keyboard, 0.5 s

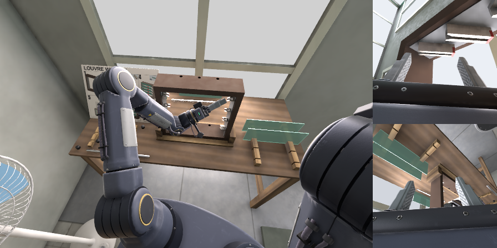R 408 371 258, -21 93 32, -75 5 -65, 71. L 148 488 508, 88 -36 30, 5 71 70, 81. Base. Camera 750, 0 78 62, 100 0 0

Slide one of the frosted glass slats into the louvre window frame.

R> d15 f59 w80 k5 q11 l14 x45 L> a65 r6 s71 k3 q5 j16 z29
